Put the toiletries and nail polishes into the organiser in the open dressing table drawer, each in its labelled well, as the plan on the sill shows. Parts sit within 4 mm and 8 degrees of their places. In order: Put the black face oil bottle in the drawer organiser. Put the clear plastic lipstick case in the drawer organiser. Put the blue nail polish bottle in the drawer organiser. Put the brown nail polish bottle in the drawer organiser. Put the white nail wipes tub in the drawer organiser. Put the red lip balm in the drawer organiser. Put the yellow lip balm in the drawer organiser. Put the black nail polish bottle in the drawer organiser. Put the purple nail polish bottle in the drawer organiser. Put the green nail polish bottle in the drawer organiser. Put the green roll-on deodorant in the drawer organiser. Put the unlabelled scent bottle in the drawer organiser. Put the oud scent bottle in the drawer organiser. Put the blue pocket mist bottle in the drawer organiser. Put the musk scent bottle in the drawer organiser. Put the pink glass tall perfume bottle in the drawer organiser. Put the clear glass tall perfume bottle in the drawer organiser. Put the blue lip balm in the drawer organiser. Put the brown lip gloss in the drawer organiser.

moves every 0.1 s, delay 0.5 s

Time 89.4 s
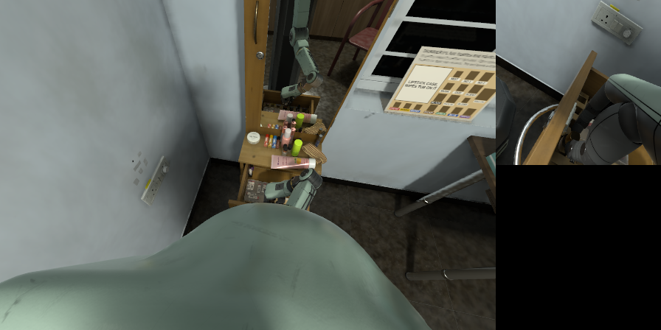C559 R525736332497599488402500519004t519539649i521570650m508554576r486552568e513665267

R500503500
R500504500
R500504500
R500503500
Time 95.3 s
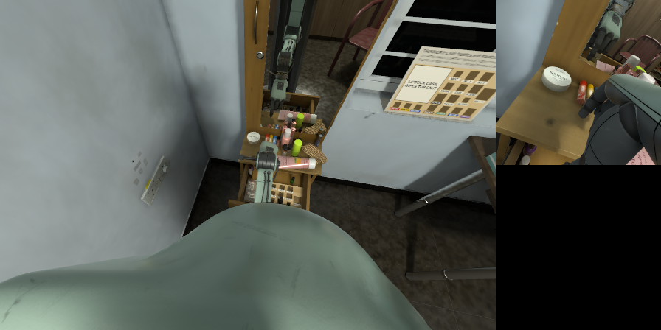C559 R512711383489598514538491592054t519506649i519606650m507552590r486549579e501667260

R492498532500525501500
R493501526500521502500
R496501518500514501500
R499500507500506500500
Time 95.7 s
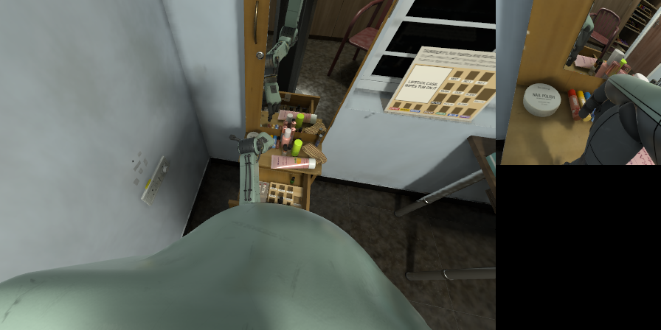C559 R510710395493598517566492574054t519506649i519606650m507552590r486549579e498664274

hold
R500500499
hold
hold
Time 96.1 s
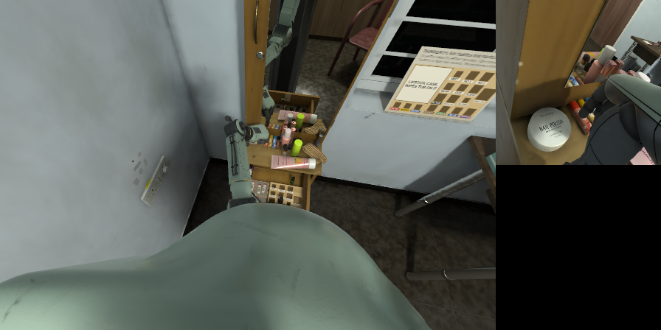C559 R506709409497598519589494545054t519506649i519606650m507552590r486549579e493655295

R498503508500506501500
R496506515499511503500
R495508516499511503500
R496510514499509503500
R498509510500506502500
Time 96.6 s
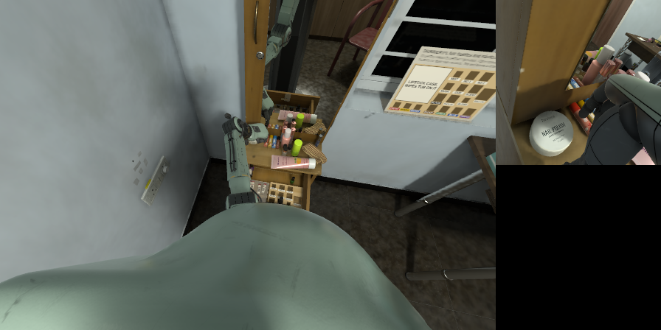C559 R506709411498598519591494540054t519506649i519606650m507552590r486549579e492653299

R499506506500504501500
R499503503500502501500
hold
hold
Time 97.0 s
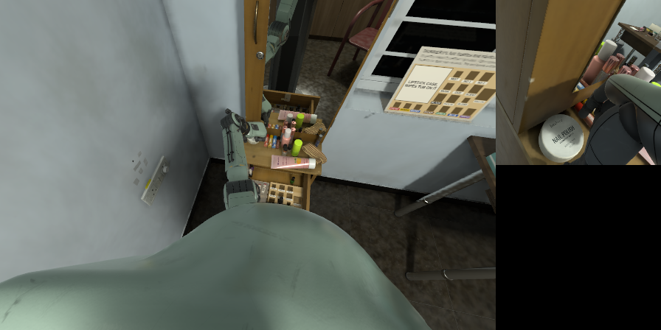C559 R505711415497598518595497530054t519506649i519606650m507552590r486549579e490646308

Rt500502500i500498500
Rt500505500i500495500
Rt500505500i500495500
Rt500505500i500495500
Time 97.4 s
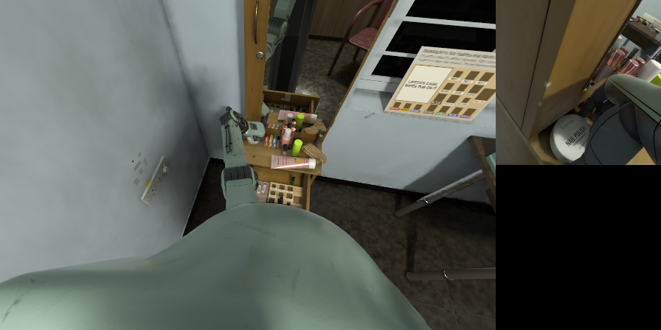C559 R504715419496598518598500522054t519506649i519606650m507552590r486549579e489640315

Rt500504500i500495500
Rt500504500i500495500
Rt501500500i500499500
Rt501505500i501495500m501500498r500500499
Rt501510500i501490500m501499496r500500496
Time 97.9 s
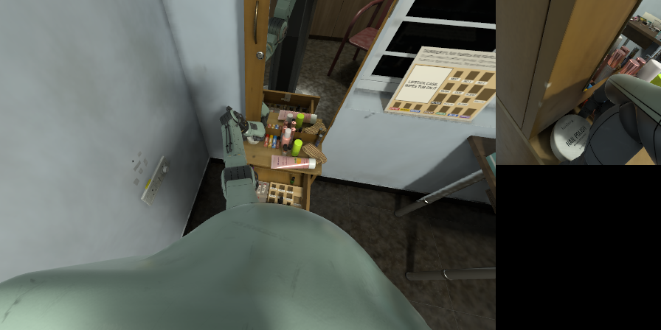C559 R504715419496598518598500522047t519511649i519601650m507552590r486549579e489640315

Rt500513499i501487499
Rm500500496r500500496
Rt500514499i501487499m500500496r500500497
Ri501487499m500500496r500500497
Rm500500496r500501497
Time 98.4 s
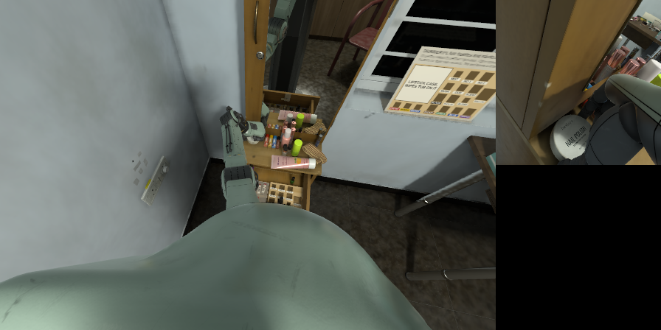C559 R504715419496598518598500522044t520512649i520598650m508552589r486549579e489640315

hold
R500499499m500500496r500501497
R500497494
R499495487m500501497r500501497
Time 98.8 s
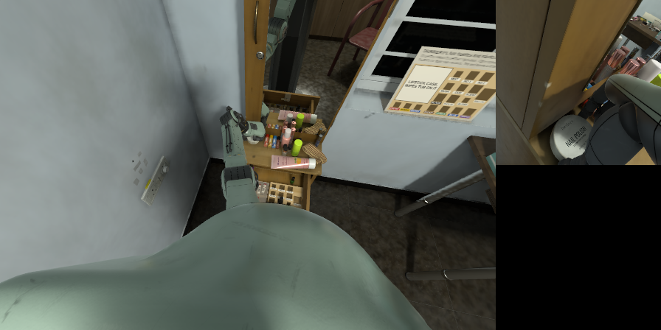C559 R504715419496598518598500522042t519513649i519597650m508552583r486549574e489640315

R498493479501500500500
R498491472
R498492465501499499500m500502499r500501499
R499495460502499499500
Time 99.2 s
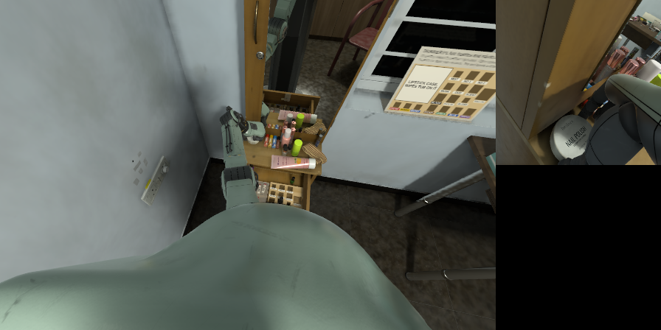C559 R504715418496598518598500522042t519513649i519597650m508552579r486550570e489640314

R500498455502500500500
R502499451502500500500
R503502448502500500500
R503504448502500500500
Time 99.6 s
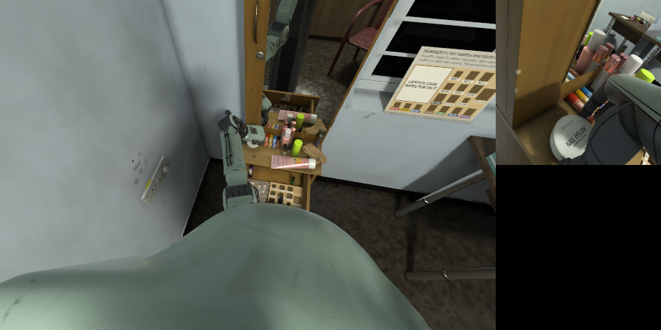C559 R503711408496598520598500522043t519513649i519597650m508553577r486551568e490649303

R504510450
R505520454
R507531461499499501500
R509540470498499501500
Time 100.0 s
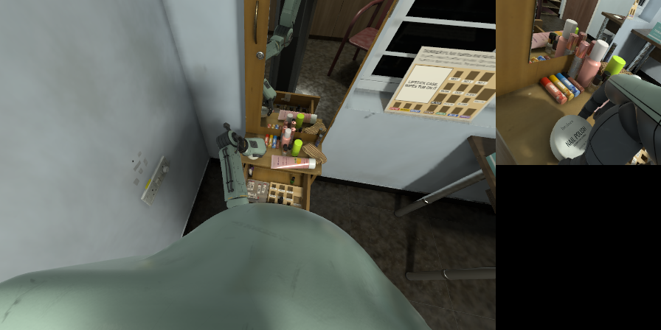C559 R503710388496597523597498523043t519513649i519597650m508554576r486552567e492661282

R509543477497500501500
R506542481496501500500
R502537484496501500500
R499528488497501499500
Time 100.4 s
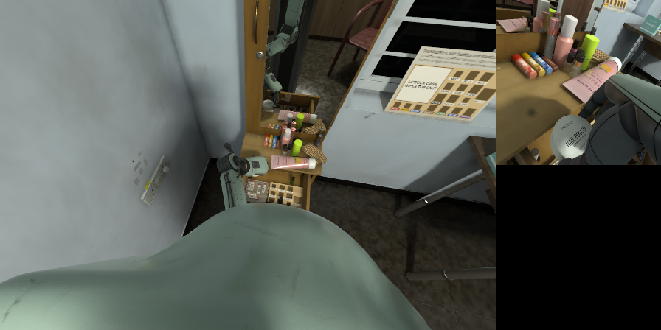C559 R505716367496597525597498523043t519513649i519597650m508554576r486552567e496667260

R498517493
R498507498
hold
hold
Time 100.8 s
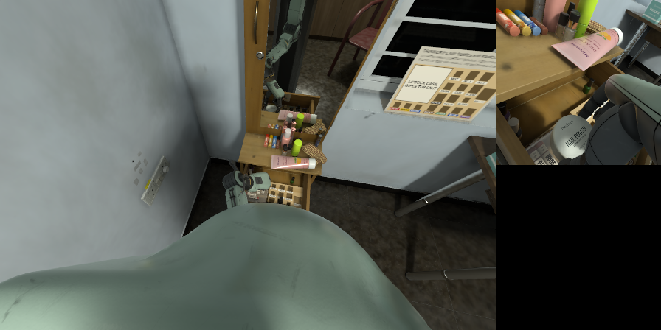C559 R508734357495598520597500523043t519513649i519597650m508554576r486552567e498668251

hold
R501501500
R501503499
R500504499
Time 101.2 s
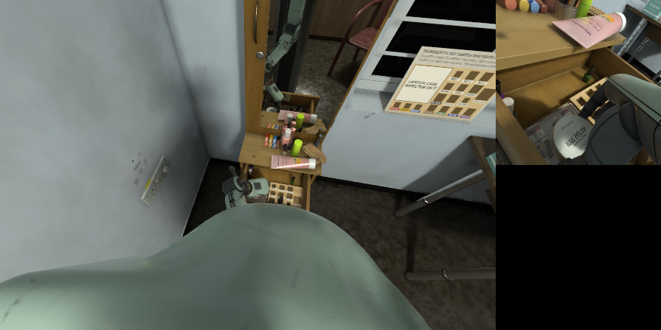C559 R508741355496598519597500522043t519513649i519597650m508554576r486552567e498668250

R500503500
R500502500
R500502500
hold
hold
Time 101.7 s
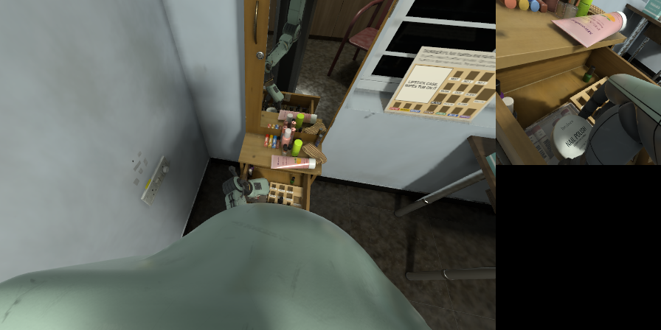C559 R508742354496598519597500522043t519513649i519597650m508554576r486552567e498668250

R500500500
hold
hold
Rt499514499i502487499
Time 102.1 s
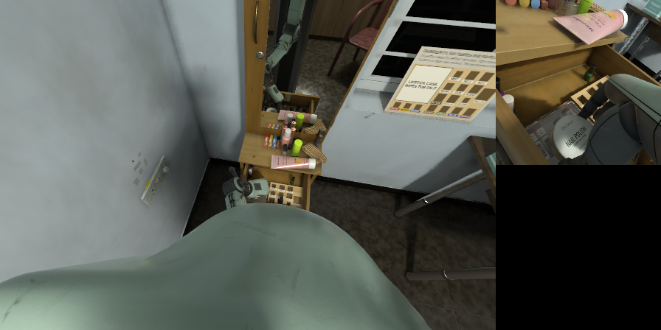C559 R508743355496598519597500522043t519513649i519597650m508554576r486552567e498668251

Rt499511499i501490499
Rt500504500i500497500
Rt501500500i499500500
Rt501499500i500501500
Rt501499500
Rt500499500i500501500
Rt500497500i500502500
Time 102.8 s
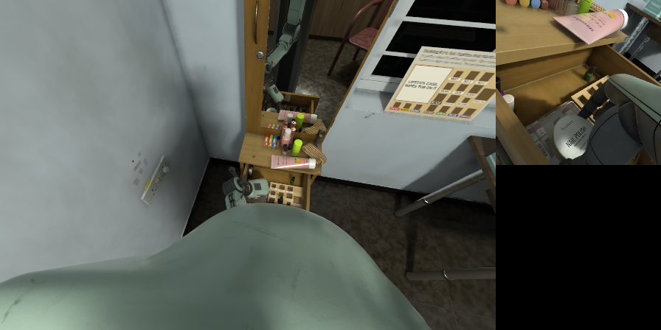C559 R508743355496598519597500522044t518513649i520598650m508554576r486552567e498668251

Rt500493500i500507500m500499504r500499503
Rt500494500m500498508r500499506
Rt500497500m500498509r500499506
Rm500499508r500499507
Rm500500505r500499506
Rm500500503r500498505
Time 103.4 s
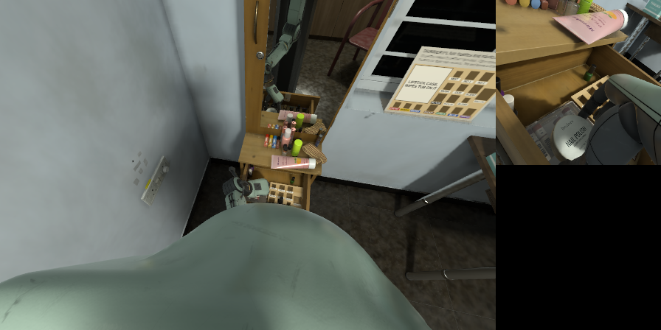C559 R508743355496598519597500522048t519510649i519601650m508554576r486552567e498668251

Rm500500502
hold
R501499500
R502492499501500502500
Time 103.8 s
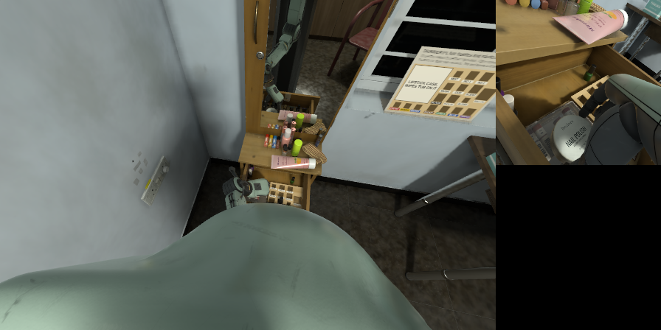C559 R508743355496598519597500522054t519506649i519606650m508552587r486550576e498668251

R503482500501500504500
R504472506503501504500
R503465514504504502500t500501500i500498500
R499464520504508499500t500505500i500495500
R495466526505510497500t500508500i500491500
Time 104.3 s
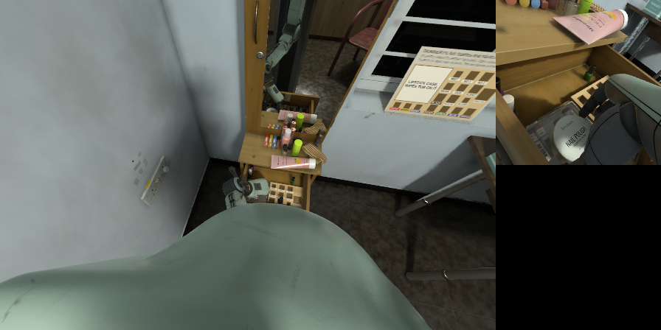C559 R508743355496598519597500522054t519506649i519606650m508552589r486548579e498668251

R495469529505511496500t500511500i500490500
R497470532504512496500t500511500i500489500
R501475536503511497500t500510500i500489500
R505481539503509498500t501509500i501489500
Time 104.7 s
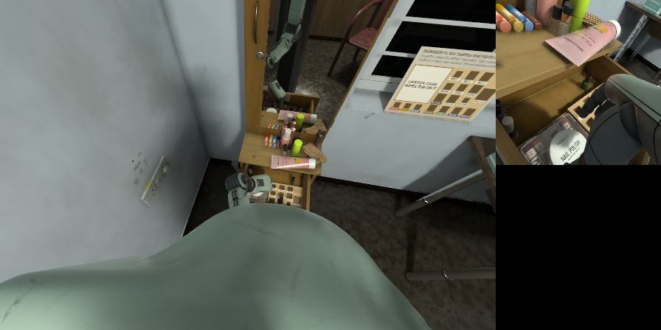C559 R509731357491597523598504520054t519506649i519606650m508552589r486548579e498668250

R507487540503508499500t500509500i501489500
R509490541504508500500t500510500i500495500
R510493542504507500500t500504500i500495500
R510494541503506500500t500503500
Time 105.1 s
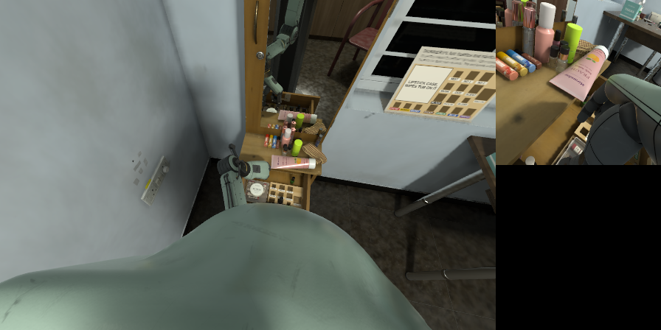C559 R508719368500595530600499506040t519515649i519596650m508552589r486548579e495666263

R509495535503506500500
R507497527503504501500t501506499i501494499m500500499r500500499
R503498514t500503500i500499500m499500500r500500501
Rt500504499i500497499r501500500
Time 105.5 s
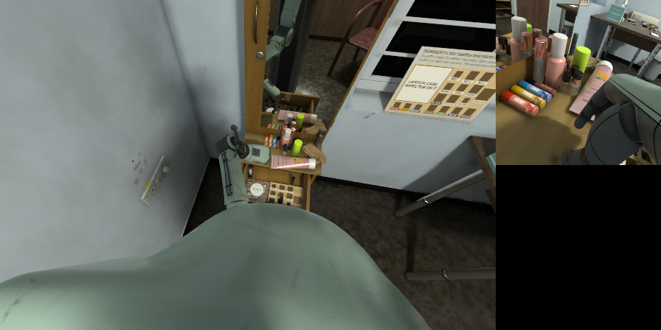C559 R511711388507594535599497490020t519528649i520582650m508552589r486548579e492661283

R500500499500500500500t500499500i500502500r500500501
Rt500499500
hold
hold
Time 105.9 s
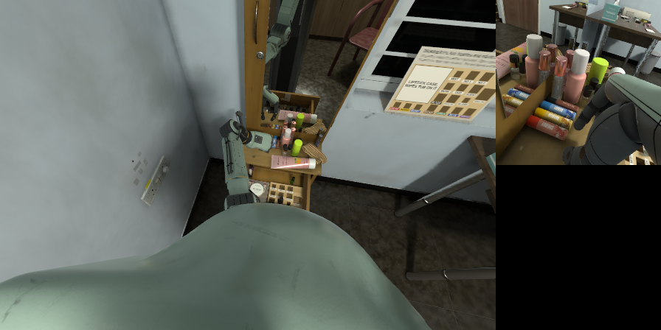C559 R515709403510592538598498481014t519532649i520579650m508552589r486548579e491652299

R502500508501502500500
R505500517501503500500
R506500520501503500500
R505502518502502501500
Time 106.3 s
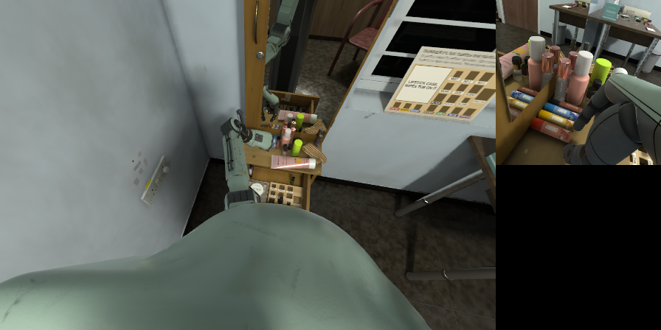C559 R515708405509592538598498481012t520534648i521578649m507552589r486548580e491652300

R504503515502502501500
R504503513502502501500
R503506509
R501508504
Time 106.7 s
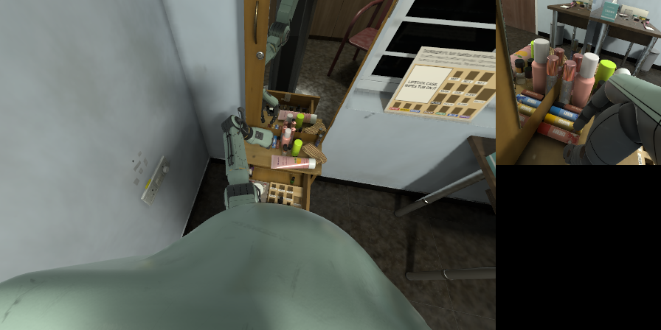C559 R517709410511592539598498478013t520533648i521578650m507552589r486548580e491649304

R498507502
R495506501
R494505501
R494505501
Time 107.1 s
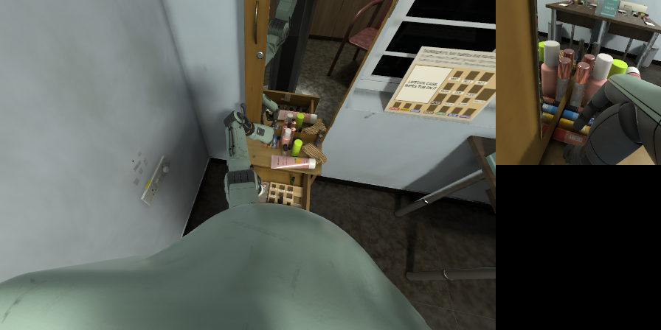C559 R519710416511591541597500475013t520533648i521578650m507552589r486548580e491642313

R496506501
R497505501
hold
hold
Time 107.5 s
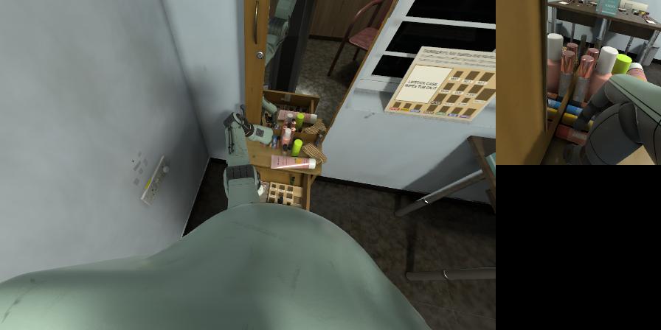C559 R517713417511591541597500475013t520533648i521578650m507552589r486548580e490639315

R500501500t499500500
Rt500504501i500497501
hold
Rt500504500i500496500
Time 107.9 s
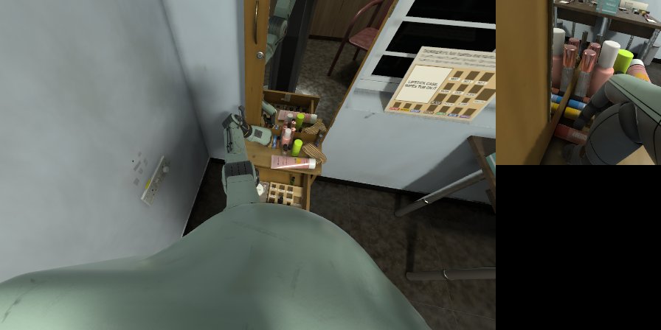C559 R516715417511591541597500475012t520534648i521578650m507552589r486548580e489637317

Rt499506500i500494500
Rt499507500i500494500
R502502499i500494500
Rt500505498i501495498r500500499
Rt500510496i501491496m501500497r500500497
Rt501515494i502488495m501500496r500500496
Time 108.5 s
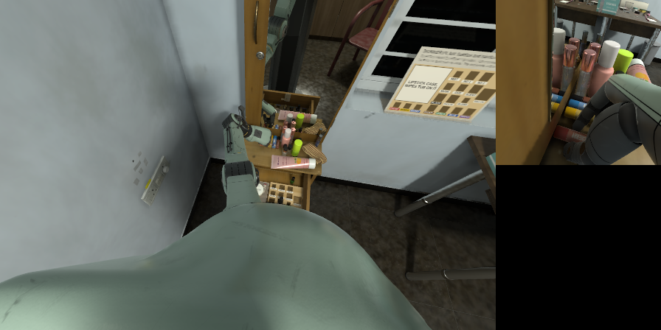C559 R516715418510591541597500475008t520537649i521576650m507552589r486548580e489637317

Rr500500496
Rt500514496m500500496r500500496
Rm500500496r500500497
R500501500m500500496r500501497
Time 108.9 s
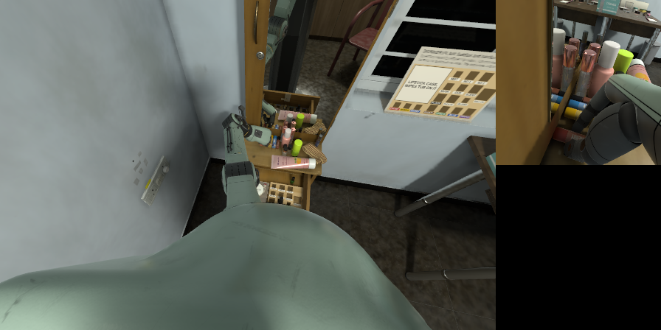C559 R516715418510590541597501475005t520538650i521572651m507552589r486548580e490638317

Rm500500496r500501497
R500501499
R498499497499496499500i502488496m500500496r500501497
R497496495499491499500
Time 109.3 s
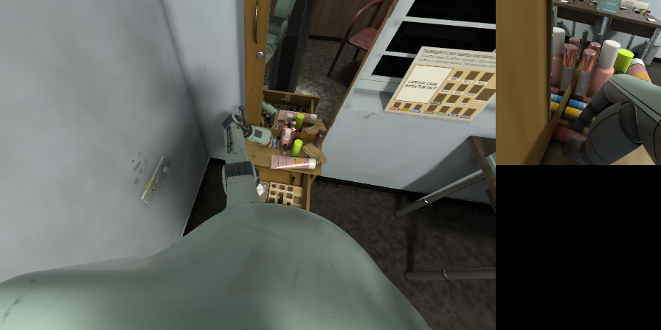C559 R516715417510591541597501475003t521539649i521572650m508552585r486548575e490638317

R496493493500488500500t501512497i502489497m500501497r500501498
R496492491501486500500t501514496i502488496r500501498
R496493490501484500500m500501499r500502498
R495494489500480500500i502487496
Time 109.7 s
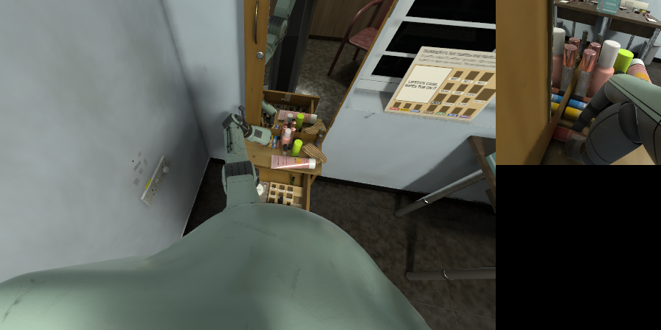C559 R516715417510591541597500475004t520540649i521572650m508552580r486549571e489637317

R495495487500476500500
R495497485500473500500
R494499485501472500500
R494500486501473500500
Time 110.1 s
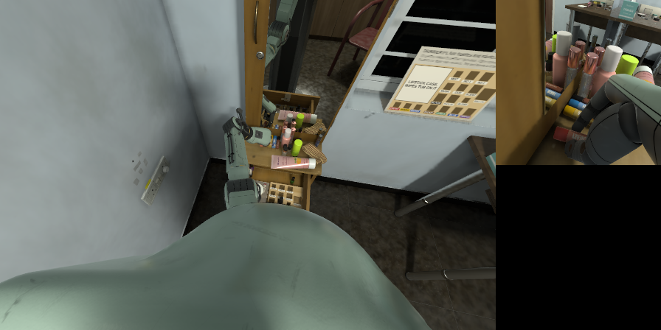C559 R514713414504591542600500492004t520540649i521572650m508553576r486551568e491648305

R494500486500473501500
R494500486500473501500
R494500487501474501500
R494501487501475501500
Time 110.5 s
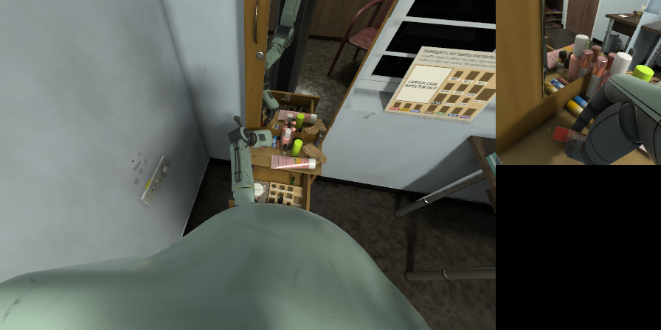C559 R511711409489591539596500527004t520540649i521572650m509554576r486552567e495658288

R493502488500475501500t503513496
R493504488500476501500
R494506489500477501500
R495508491500481501500
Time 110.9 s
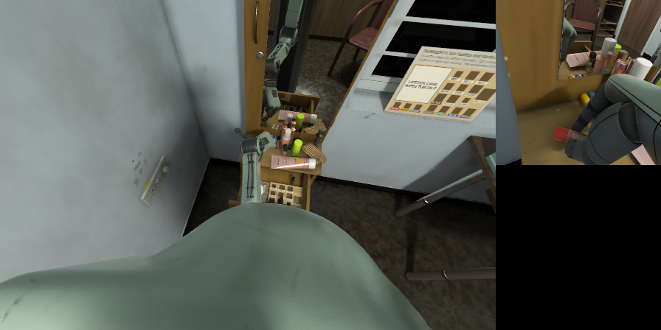C559 R507711402474591532577500563004t519540649i521572650m509554576r486552567e499663275

R497507494500487501500
R498505496500492501500
R499504498t501511497i501489497
R500503500t501507498i501493498
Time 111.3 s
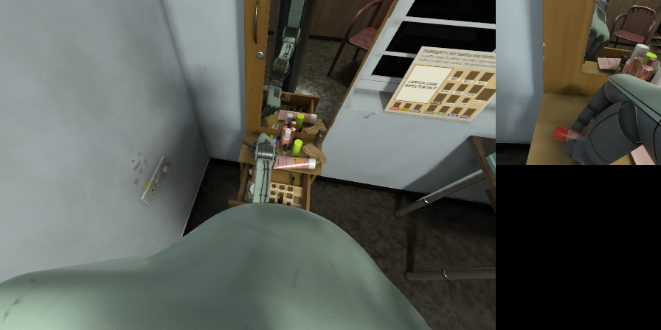C559 R504711396464591521549500587004t520540649i521572650m509554576r486552567e502665271

R500502501t501506499i501494499m500500501r500499501
Rr500499502
R500501500i501493498m500500502
hold
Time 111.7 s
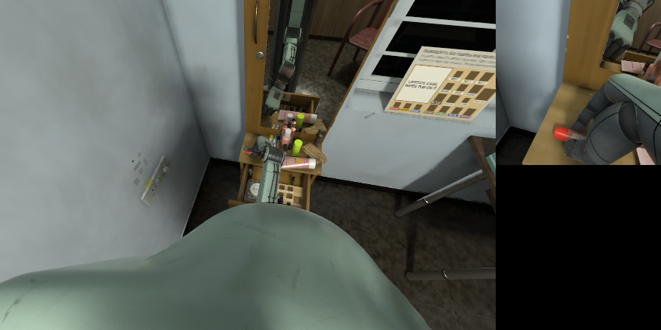C559 R502714393460591512529500596004t521540649i521572650m509554576r486552567e504665271

hold
Rt500503499i500496499
Rt500501500i500499500m500500499
Rt500499500i500501500
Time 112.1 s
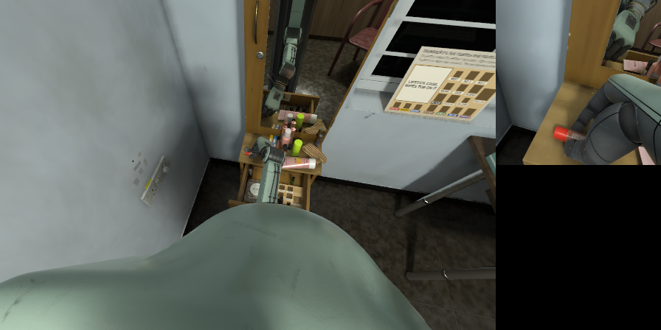C559 R502715393459591512528500596005t521540649i521573651m509554577r486551568e504665271

hold
Rt500499500i500501500
Rt500498500i500501500
Rt500494500i500505500
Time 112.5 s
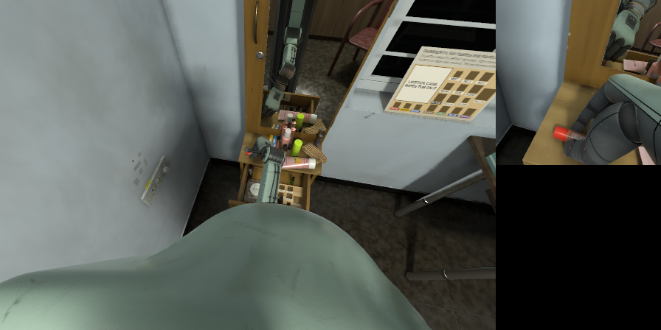C559 R502715393459591512528500596005t521539649i521573650m509554578r486551569e504665271

Rt499491500i499507500m500500502r500498505
Rt498491499i499505499m499499509r500498507
Rt498493499m499498509r500498508
Rm500499507r500499506
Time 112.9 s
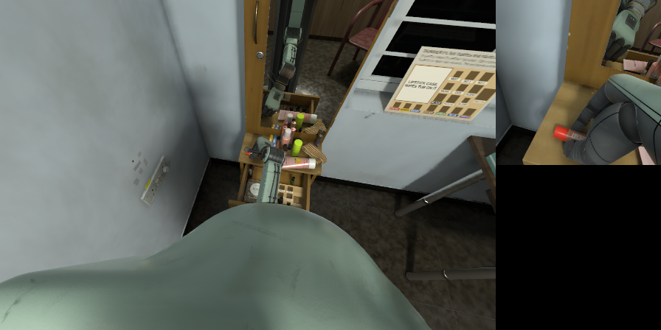C559 R502715393459591512528500596007t521538649i521575651m509554577r486551569e504665271

Rm500499504
Rt499499500m500500503
Rt499500501m500501502
Rt499501501m500501502r500500501
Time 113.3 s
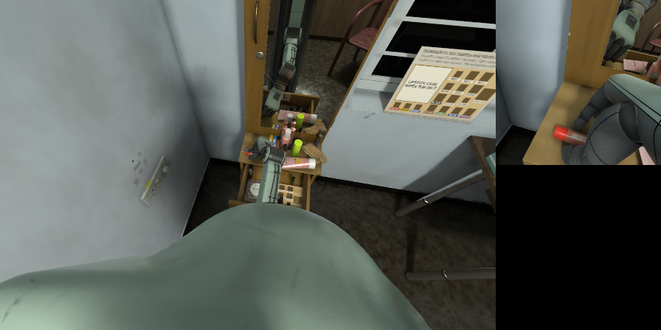C559 R502715393459591512528500596017t520530648i520581650m508553583r486549574e504665271

hold
Rt499502500
Rt499502500
Rt499503500
hold
Rt499503500
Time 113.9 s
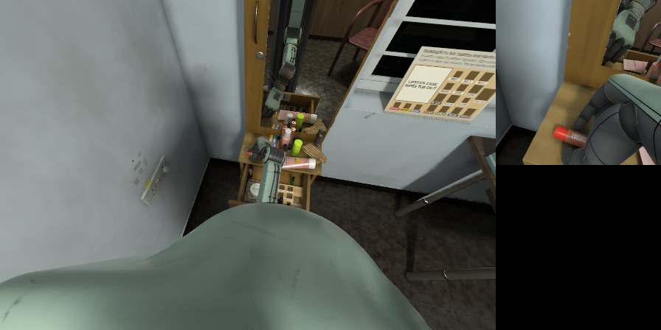C559 R502715393459591512528500596019t519528649i520581650m508552589r486548580e504665271

hold
Rt499503500
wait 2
Rt499502499
hold
R498500501499499496500
R495499501496499488500
R493498502494500481500t499500500
R491498503494500476500t500499500
R490498503493499474500
R490499503492499473500t501499500
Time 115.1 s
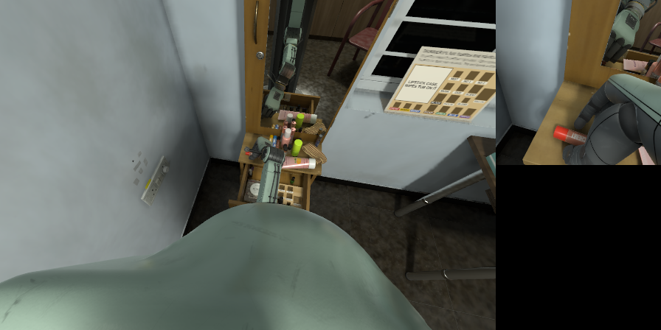C559 R502715393459591512528500596015t520532649i520581650m508552590r486548580e504665271

R490500503492500473500
R490501503493500474500
R490501503493499474500
R490502503492499473500
